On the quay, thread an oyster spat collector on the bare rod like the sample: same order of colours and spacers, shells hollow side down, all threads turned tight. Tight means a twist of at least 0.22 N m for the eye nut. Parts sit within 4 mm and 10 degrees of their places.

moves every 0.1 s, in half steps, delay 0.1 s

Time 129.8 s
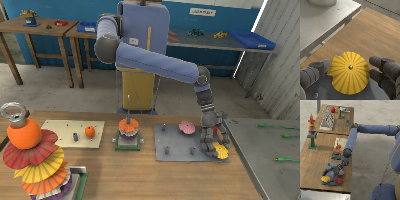C537 R594652368530567432414488450078t500449677i515548678m485551678e461570431

Rt500507499i500496499m500494499
Rt500510499i500494500m500492500
R499494502
R499482502t500510499i500495500m500489500
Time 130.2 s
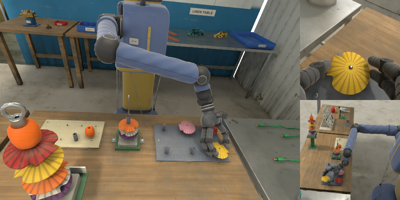C537 R594652368530567432414488450075t500450677i515545678m485551678e461570431

R495468503i500496499m500488499
R487454503i500496499m500487499
R467442506
R442436510500502500500
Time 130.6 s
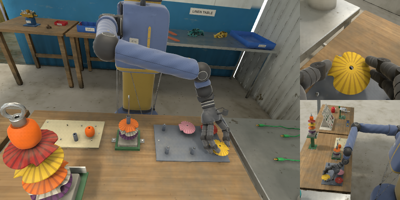C537 R593646368530567432414488450072t500452676i515540677m485552678e459566431

R422434513
R412436514500502500500
R405438515500504500500e411468500
R405442515
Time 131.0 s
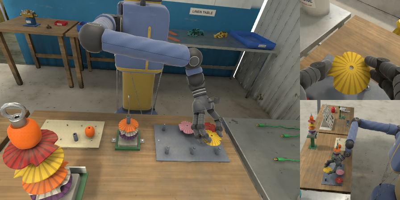C537 R578632371529566431414488451071t500452676i515538677m485552678e444557430

R408444513502504501500
R408442513501504502500
R407442515501504502500
R407442515500504500500t500508499i500501500
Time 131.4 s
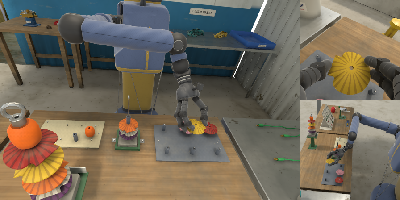C537 R557619373528566431412488453071t500452676i515538677m485552678e426550431

R407444515500506500500e421444525
R407444515e423422536
R407442515501504502500e420434537
R407442515501504502500e419458535
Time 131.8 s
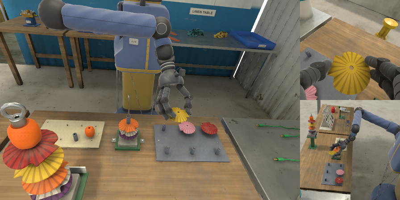C537 R537607376526566429411488456071t500452676i515539677m485552678e407538437

R407444515502504501500e419470535
R408442513502504501500
R405446515502504501500e417456549
R405448515499504502500e416442561
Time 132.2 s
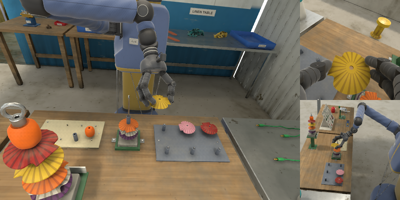C537 R517594379524566429410488458071t500452676i515539677m485552678e389530445

R407458515499504502500e417462557
R410474514e418494547
R427498512502502501500e429512533
R452522508
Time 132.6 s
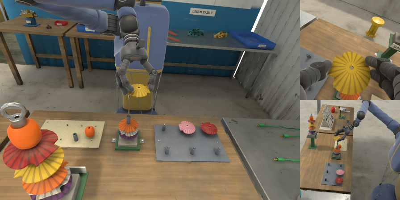C537 R496585382522566429409488460071t500452676i515539677m485552678e370523457

R476536504
R491536502
R501526504
hold
